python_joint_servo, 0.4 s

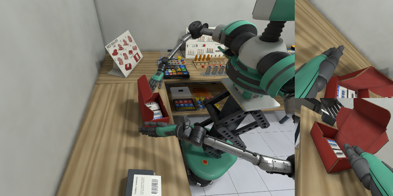R joints 87 66 -115 99 -22 19 98, 488 -190 50, 12 32 -94, 57 75 33, 21, tips 56 104 74, 27 143 97, 1 137 116, -16 143 99, -40 123 86. L joints 28 62 -41 108 74 -16 85, 540 149 163, 23 -95 -20, -89 -29 34, 29, tips 55 -104 74, 27 -143 97, 5 -153 102, -17 -146 97, -40 -123 85. Torso joints 282. Base. Camera 611 577 713, -5 -72 -69, -100 7 -1
right.servo_j([1.524, 1.156, -2.012, 1.725, -0.386, 0.327, 1.702])
right.gripper.move(0.021)
right.move_thumb(0.056, 0.104, 0.074)
right.move_index(0.027, 0.143, 0.097)
right.move_middle(0.001, 0.137, 0.116)
right.move_ring(-0.016, 0.143, 0.099)
right.move_little(-0.040, 0.123, 0.086)
left.servo_j([0.484, 1.087, -0.717, 1.893, 1.296, -0.287, 1.483])
left.gripper.move(0.029)
left.move_thumb(0.055, -0.104, 0.074)
left.move_index(0.027, -0.143, 0.097)
left.move_middle(0.005, -0.153, 0.102)
left.move_ring(-0.017, -0.146, 0.097)
left.move_little(-0.040, -0.123, 0.085)
torso.move(0.282)
base.move(0.000, 0.000, 0.000)

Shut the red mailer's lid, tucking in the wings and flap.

right.servo_j([1.535, 1.205, -2.000, 1.688, -0.258, 0.404, 1.854])
right.gripper.move(0.029)
right.move_index(0.026, 0.143, 0.097)
right.move_middle(0.004, 0.152, 0.102)
right.move_ring(-0.017, 0.144, 0.097)
right.move_little(-0.040, 0.122, 0.086)
left.servo_j([0.515, 1.035, -0.713, 1.853, 1.242, -0.330, 1.517])
left.gripper.move(0.030)
left.move_ring(-0.017, -0.147, 0.096)
left.move_little(-0.040, -0.123, 0.084)
